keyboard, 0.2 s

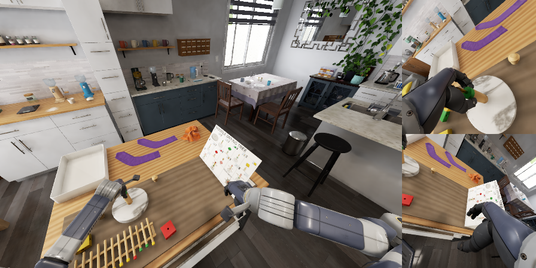R 122 514 244, 0 100 0, -26 0 97, 70, tips 15 5 125, 24 90 126, 6 89 125, -10 40 66, -22 39 60. L -412 692 379, 0 100 0, 60 0 -80, 22, tips 16 -28 124, 24 -65 125, 6 -66 125, -9 -40 62, -20 -39 56. Base. Head 0 37. Camera 1706, 0 61 80, 100 0 0

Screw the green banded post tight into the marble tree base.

R> x1 L> e20 x15 ring 0 0 -1 little 0 0 -1
